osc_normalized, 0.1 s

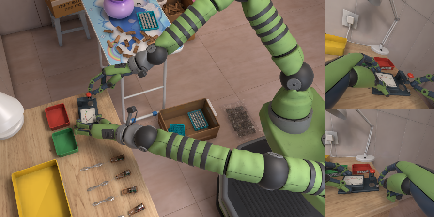R 757 -438 21, 47 23 -85, 78 -57 28, 0, tips 23 84 133, 23 96 144, 5 30 67. L 816 -356 19, 3 -79 -61, -99 4 -11, 60, tips 22 -28 147, 23 -102 144, 6 -104 144. Camera 900 289 1042, -26 -49 -83, -92 39 6

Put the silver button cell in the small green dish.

[-0.007, -0.012, 0.004, -0.093, 0.030, -0.012, 1.00, 0.000, 0.000, 0.000, 0.000, 0.000, 0.000, 0.000, 0.000, 0.000, 0.000, 0.000, 0.000, 0.000, 0.000, 0.000, 0.22, 0.000, 0.000, 0.000, 0.000, 0.000, 0.000, 0.000, 0.000, 0.000]
